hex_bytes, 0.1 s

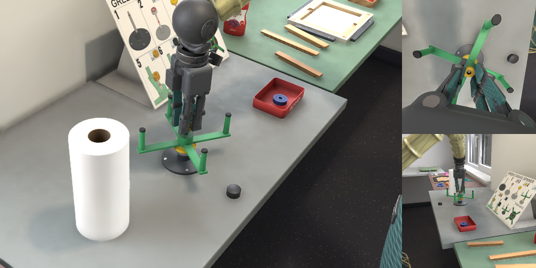R 28 667 894, 0 100 -1, 49 -1 -87, 19. Camera 779, 5 62 79, 100 -9 0

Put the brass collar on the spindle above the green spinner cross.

800800800800800800E13
